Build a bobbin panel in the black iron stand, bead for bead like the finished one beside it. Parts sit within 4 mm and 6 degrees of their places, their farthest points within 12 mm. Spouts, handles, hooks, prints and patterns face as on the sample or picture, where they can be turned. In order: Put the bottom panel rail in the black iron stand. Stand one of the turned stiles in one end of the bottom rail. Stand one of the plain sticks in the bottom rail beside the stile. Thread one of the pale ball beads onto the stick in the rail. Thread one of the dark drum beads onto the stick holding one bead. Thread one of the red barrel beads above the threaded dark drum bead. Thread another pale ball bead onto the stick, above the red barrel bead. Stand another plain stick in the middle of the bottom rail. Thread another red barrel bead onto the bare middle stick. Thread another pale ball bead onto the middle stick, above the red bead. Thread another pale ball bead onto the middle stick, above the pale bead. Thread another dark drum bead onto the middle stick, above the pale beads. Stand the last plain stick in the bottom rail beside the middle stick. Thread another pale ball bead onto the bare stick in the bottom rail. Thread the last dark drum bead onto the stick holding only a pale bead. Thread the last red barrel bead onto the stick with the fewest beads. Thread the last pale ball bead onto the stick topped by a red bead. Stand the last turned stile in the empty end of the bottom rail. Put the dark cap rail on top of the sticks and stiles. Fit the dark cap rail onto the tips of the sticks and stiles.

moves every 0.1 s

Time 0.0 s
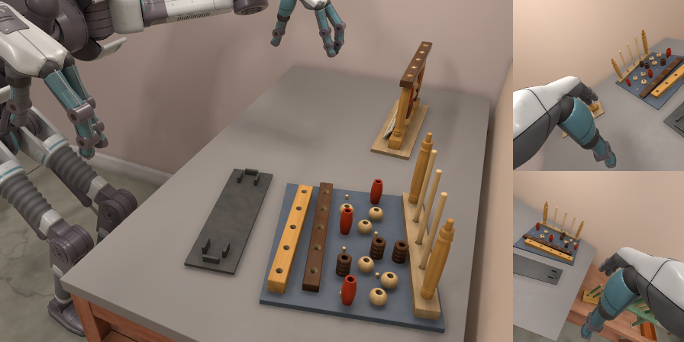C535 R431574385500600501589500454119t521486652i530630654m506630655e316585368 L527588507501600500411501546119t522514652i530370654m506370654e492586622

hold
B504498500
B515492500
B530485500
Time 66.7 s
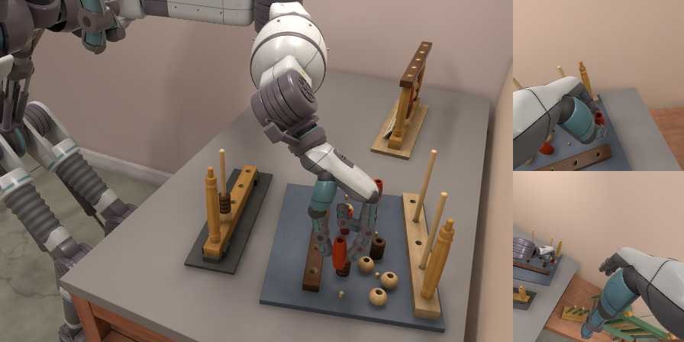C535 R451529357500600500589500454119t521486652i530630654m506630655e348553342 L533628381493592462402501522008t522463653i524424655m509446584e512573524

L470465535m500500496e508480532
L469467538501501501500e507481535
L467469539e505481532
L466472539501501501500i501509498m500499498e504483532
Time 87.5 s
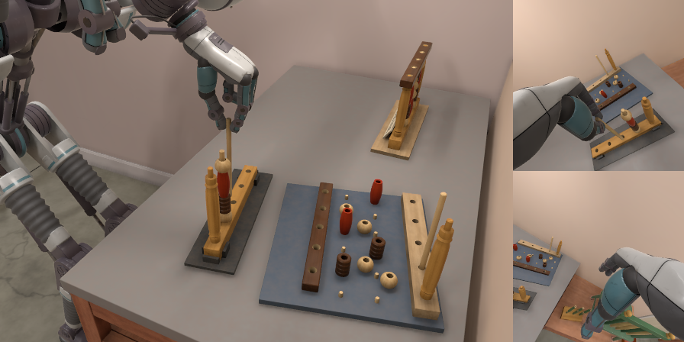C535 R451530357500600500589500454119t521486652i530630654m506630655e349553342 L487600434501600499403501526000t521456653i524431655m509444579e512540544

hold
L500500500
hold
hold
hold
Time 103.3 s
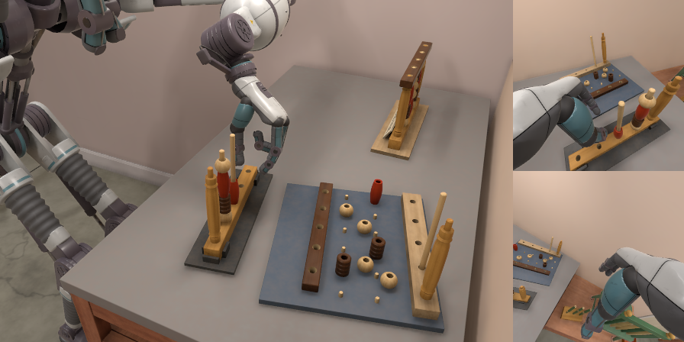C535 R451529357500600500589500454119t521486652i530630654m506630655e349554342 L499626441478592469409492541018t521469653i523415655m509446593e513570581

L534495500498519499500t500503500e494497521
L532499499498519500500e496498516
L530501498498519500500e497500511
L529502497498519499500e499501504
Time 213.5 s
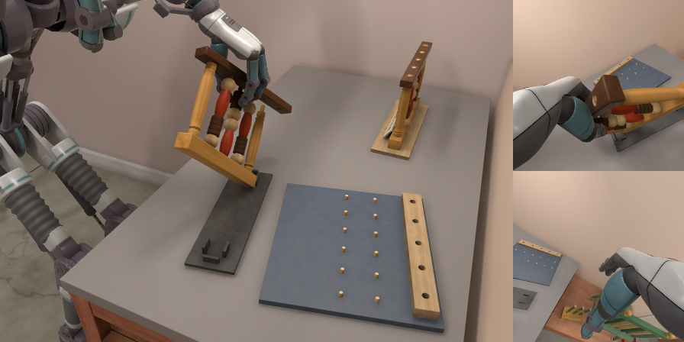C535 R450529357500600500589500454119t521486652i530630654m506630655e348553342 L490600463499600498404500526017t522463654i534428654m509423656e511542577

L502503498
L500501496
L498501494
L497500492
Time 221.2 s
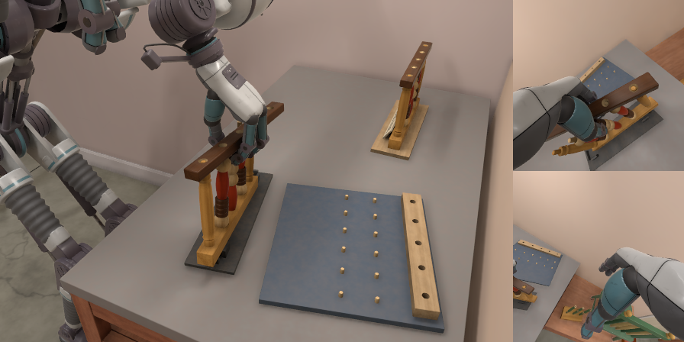C535 R451530357500600500589500454119t521486652i530630654m506630655e349554342 L487610426488598513408484535017t523463655i534426655m509425655e512544536

hold
hold
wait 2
L500500500500501500500
hold
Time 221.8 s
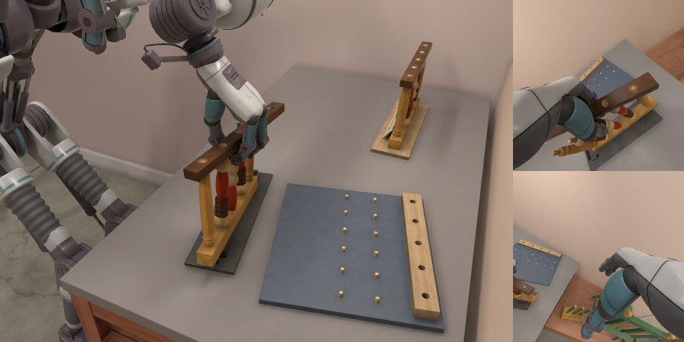C535 R451530357500600500589500454119t521486652i530630654m506630655e349554342 L487610426488598513408484536017t523463655i534426655m509425655e512545536

L500500499500502501500
L500501498501502501500
L499501498
L499502498501501500500
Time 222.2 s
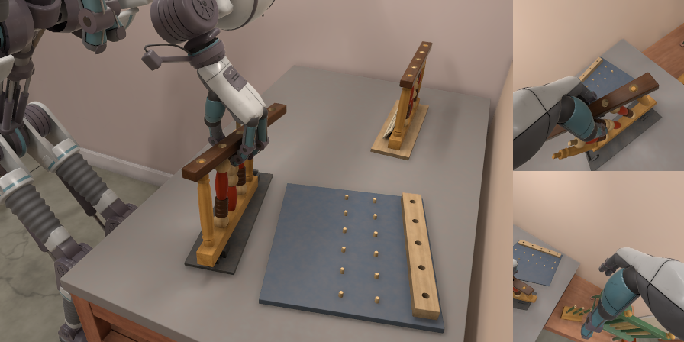C535 R451529357500600500589500454119t521486652i530630654m506630655e349554342 L487610425487598515409483538017t523463655i534426654m509425655e512545535

L499503497502500500500
L499503497502500499500
L499504496
L500504497501500500500
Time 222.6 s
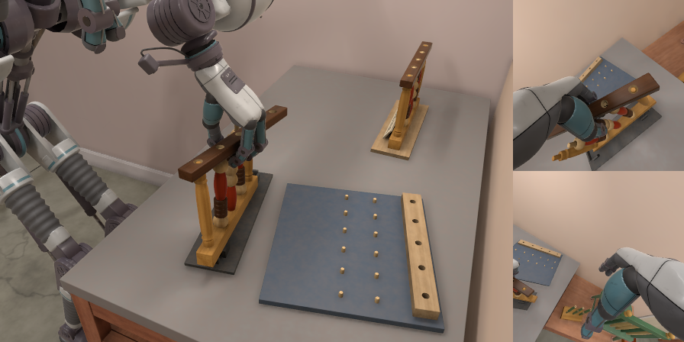C535 R451529357500600500589500454119t521486652i530630654m506630655e349554342 L487610424488598517409483537017t522463655i534427654m509425655e511544533

L500504498501500500500
hold
hold
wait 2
L500502501499499500500
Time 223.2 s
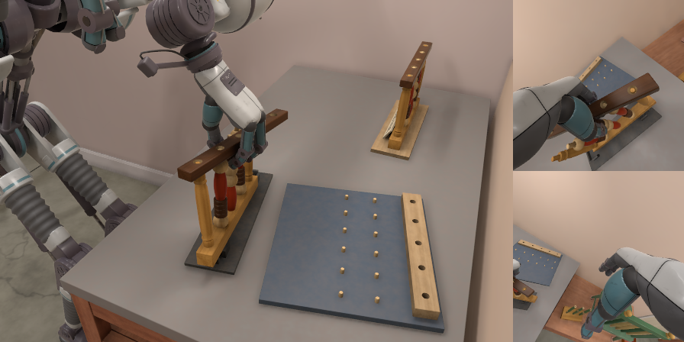C535 R451529357500600500589500454119t521486652i530630654m506630655e349554342 L487610424489598518409482537016t522463655i534427654m509425655e511544532

L501501502
L501500503498498501500
L501499504498497501500
L501498504497497501500
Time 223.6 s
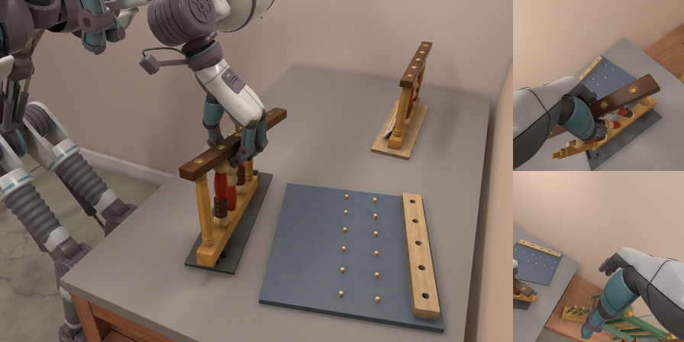C535 R451530357500600500589500454119t521486652i530630654m506630655e349554342 L487610425487598516408482535017t522463655i534427654m509424655e512545533

L502497504498497500500
L502497504498498500500
L500496504498498500500
Le500497504
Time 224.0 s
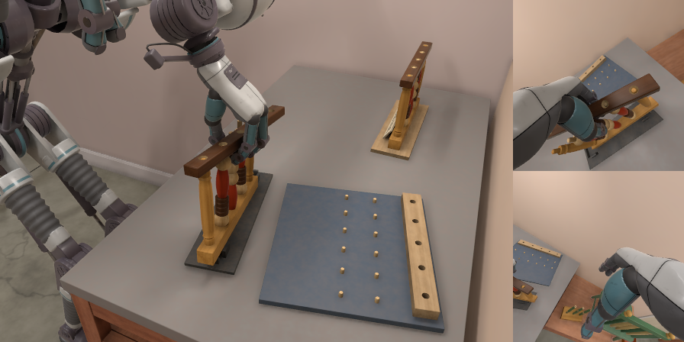C535 R451530357500600500589500454119t521486652i530630654m506630655e349554342 L487609426486598513407483532017t522463655i534427654m509424655e512545536

L498498502
L498500501
hold
hold
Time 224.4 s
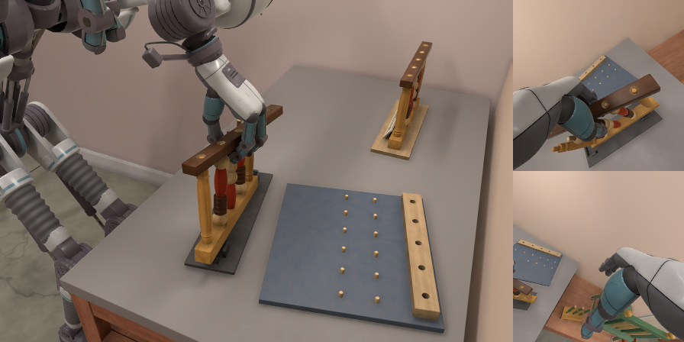C535 R451530357500600500589500454119t521486652i530630654m506630655e349554342 L487609427486598512407483532017t522463655i534427654m509424655e512544536

hold
hold
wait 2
L500500499
L499500498501500500500
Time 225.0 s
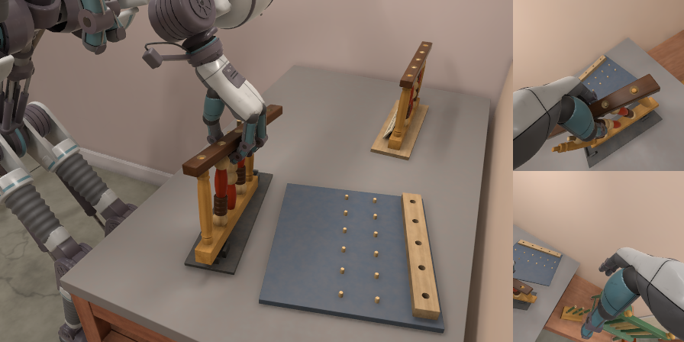C535 R451530357500600500589500454119t521486652i530630654m506630655e349554342 L487610426486598513407483532017t522463655i534426654m509424655e512545536

L499501498
L499501498502500499500
L499501498
L498501497502500499500
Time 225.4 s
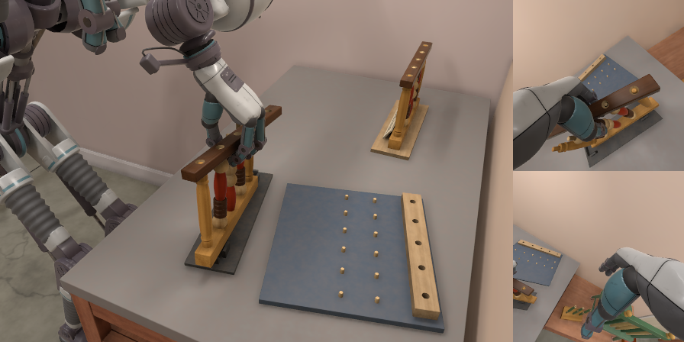C535 R451530357500600500589500454119t521486652i530630654m506630655e349554342 L486610426487598515407483531017t522463655i534427654m509424655e511544533

L499501497
L499501497501500499500
L499501498501500499500
L499502498
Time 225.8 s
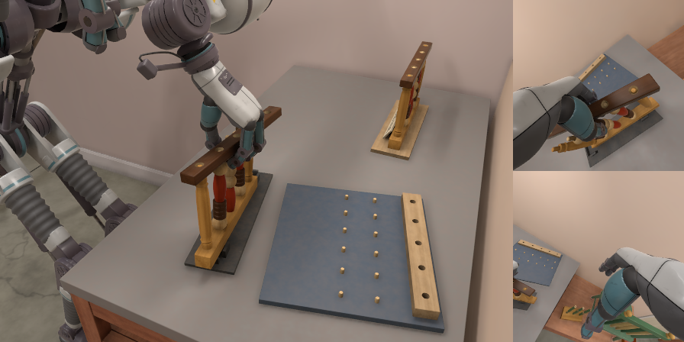C535 R451529357500600500589500454119t521486652i530630654m506630655e349554342 L486611425488598517406483531017t522463655i534427654m509424655e511544531

L499501498501500500500
hold
hold
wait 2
R502500503t500503501i500497501m500497500
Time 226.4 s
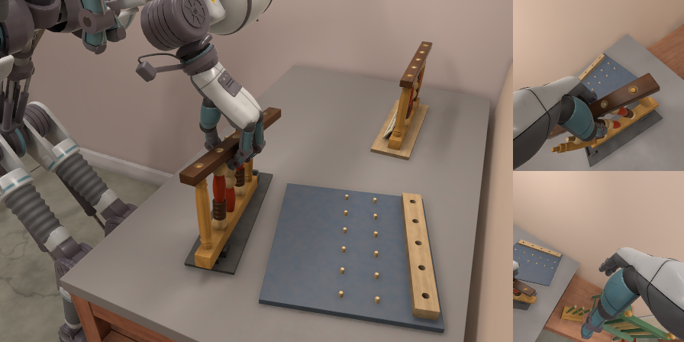C535 R451529357500600500589500454119t521486652i530630654m506630655e349554342 L486611424488598518406483531017t522463655i534427654m509424655e511544530

R505502507t500506501i500493501m500493500e499497500
R510508514501500499500t500509501i500491501m500490500e501499500
R513515518503500498500t500510500i500491500m500489500e503503500
R514530518506499497500t500510500i500491500m500490500e494515498 L500501500
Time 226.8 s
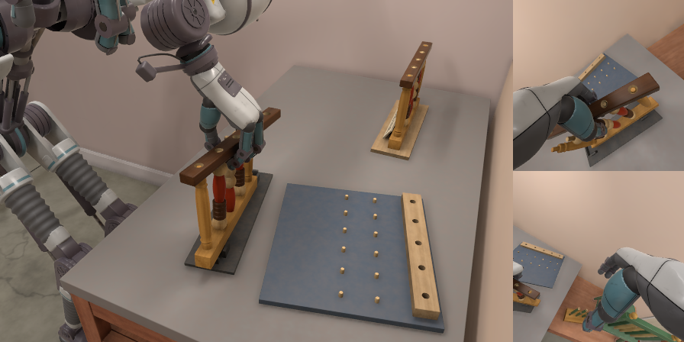C535 R454533362501600502589500454102t522496653i530619655m506620654e349554342 L486611424488598518406483531016t522463655i534427654m509424655e511544530

R513541514509499496500t500511500i500490500m500490500
R509550510512499495500t500511500i500490500m500490500
R507555506514499494500t500511500i500490500m500489500
R505556504516498492500t500511500i500490500m500489500
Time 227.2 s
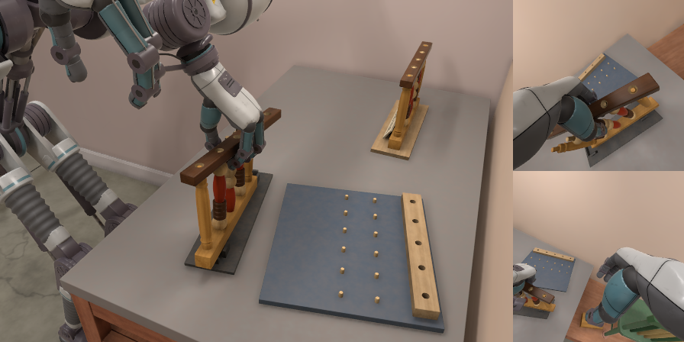C535 R459552368507598517590501456075t522510653i530606655m506606654e341563342 L486611424488598518406483531017t522463655i534427654m509424655e511544530

R505556504517498492500t500511500i500489500m500489500
R505556504517498491500t500510500i500490500m500490500
R505556503518499491500t500502500i500495500m500495500
R504557503518499492500t500502500i500497500m500497500
